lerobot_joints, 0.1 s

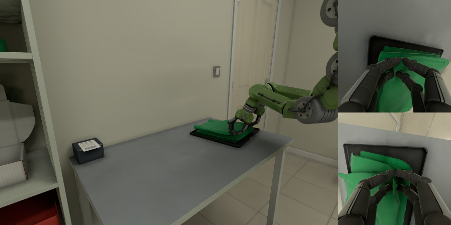R joints 4 -28 43 83 155 88 -38, 489 -226 864, 41 -2 -91, -90 -14 -40, 0, tips 19 -7 143, 18 9 144, -18 8 145, -18 -9 146. L joints -36 -13 35 78 134 98 19, 480 -5 866, 40 4 -92, 89 22 40, 1, tips 18 23 145, 18 6 143, -18 -7 148, -18 9 148. Torso joints 803. Base. Camera 69 939 1232, 68 -69 -24, -71 -70 -2
{"right_j1.pos": 4.2, "right_j2.pos": -28.4, "right_j3.pos": 43.2, "right_j4.pos": 83.2, "right_j5.pos": 154.8, "right_j6.pos": 87.5, "right_j7.pos": -37.8, "right_grip.pos": 0, "right_thumb_x.pos": 18.8, "right_thumb_y.pos": -6.5, "right_thumb_z.pos": 143.4, "right_index_x.pos": 18.4, "right_index_y.pos": 9.1, "right_index_z.pos": 143.6, "right_middle_x.pos": -18.4, "right_middle_y.pos": 8.3, "right_middle_z.pos": 145.1, "right_ring_x.pos": -18.4, "right_ring_y.pos": -8.6, "right_ring_z.pos": 145.8, "left_j1.pos": -35.6, "left_j2.pos": -12.8, "left_j3.pos": 34.7, "left_j4.pos": 77.6, "left_j5.pos": 134.5, "left_j6.pos": 97.9, "left_j7.pos": 19.0, "left_grip.pos": 0, "left_thumb_x.pos": 17.7, "left_thumb_y.pos": 22.9, "left_thumb_z.pos": 144.8, "left_index_x.pos": 18.4, "left_index_y.pos": 6.3, "left_index_z.pos": 142.6, "left_middle_x.pos": -18.4, "left_middle_y.pos": -7.3, "left_middle_z.pos": 147.6, "left_ring_x.pos": -18.4, "left_ring_y.pos": 9.0, "left_ring_z.pos": 148.2, "t1.pos": 802.5, "forward.pos": 0.0, "left.pos": 0.0, "turn_left.pos": 0.0}

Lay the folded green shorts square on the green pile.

{"right_j1.pos": 4.5, "right_j2.pos": -30.1, "right_j3.pos": 42.8, "right_j4.pos": 84.4, "right_j5.pos": 155.2, "right_j6.pos": 86.6, "right_j7.pos": -37.7, "right_grip.pos": 0, "right_thumb_x.pos": 18.0, "right_thumb_y.pos": 11.4, "right_thumb_z.pos": 133.7, "right_index_x.pos": 18.4, "right_index_y.pos": -17.9, "right_index_z.pos": 127.8, "right_middle_x.pos": -18.4, "right_middle_y.pos": -24.8, "right_middle_z.pos": 123.9, "right_ring_x.pos": -18.4, "right_ring_y.pos": 25.1, "right_ring_z.pos": 124.1, "left_j1.pos": -36.6, "left_j2.pos": -14.1, "left_j3.pos": 34.5, "left_j4.pos": 78.5, "left_j5.pos": 134.2, "left_j6.pos": 97.8, "left_j7.pos": 20.2, "left_grip.pos": 0, "left_thumb_x.pos": 18.2, "left_thumb_y.pos": 2.1, "left_thumb_z.pos": 136.6, "left_index_x.pos": 18.4, "left_index_y.pos": 32.7, "left_index_z.pos": 122.4, "left_middle_x.pos": -18.4, "left_middle_y.pos": 32.1, "left_middle_z.pos": 120.7, "left_ring_x.pos": -18.4, "left_ring_y.pos": -32.5, "left_ring_z.pos": 120.4, "t1.pos": 802.4, "forward.pos": -0.1, "left.pos": -0.1, "turn_left.pos": 0.0}
